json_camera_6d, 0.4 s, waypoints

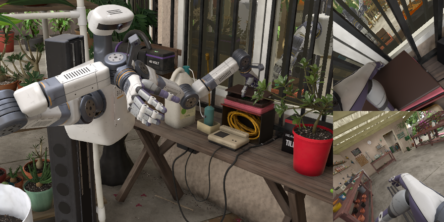R 6 -14 1026, 88 45 -16, -31 27 -91, 96, tips 15 -12 123, 21 106 124, 4 106 125, -13 107 122, -28 104 102. L 426 -90 2123, -7 93 36, -67 22 -71, 96, tips 16 21 117, 21 -120 116, 4 -116 119, -13 -117 116, -28 -110 98. Base. Camera 897, 2 -94 -35
{"right": {"position": [0.006, -0.014, 1.026], "rotation": [0.371, -0.849, -0.376, -0.311, 0.268, -0.912], "gripper": 0.096, "thumb": [0.015, -0.012, 0.123], "index": [0.021, 0.106, 0.124], "middle": [0.004, 0.106, 0.125], "ring": [-0.013, 0.107, 0.122], "little": [-0.028, 0.104, 0.102]}, "left": {"position": [0.426, -0.090, 2.123], "rotation": [0.740, 0.286, -0.609, -0.669, 0.223, -0.709], "gripper": 0.096, "thumb": [0.016, 0.021, 0.117], "index": [0.021, -0.120, 0.116], "middle": [0.004, -0.116, 0.119], "ring": [-0.013, -0.117, 0.116], "little": [-0.028, -0.110, 0.098]}, "base": [0.000, 0.000, 0.000]}

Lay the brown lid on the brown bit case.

{"right": {"position": [0.006, -0.014, 1.026], "rotation": [0.371, -0.849, -0.376, -0.311, 0.268, -0.912], "gripper": 0.096, "thumb": [0.015, -0.012, 0.123], "index": [0.021, 0.106, 0.124], "middle": [0.004, 0.106, 0.125], "ring": [-0.013, 0.107, 0.122], "little": [-0.028, 0.104, 0.102]}, "left": {"position": [0.429, -0.077, 2.132], "rotation": [0.746, 0.287, -0.601, -0.662, 0.226, -0.714], "gripper": 0.096, "thumb": [0.013, 0.018, 0.118], "index": [0.020, -0.117, 0.117], "middle": [0.004, -0.115, 0.119], "ring": [-0.013, -0.113, 0.117], "little": [-0.028, -0.111, 0.098]}, "base": [0.000, 0.000, 0.000]}
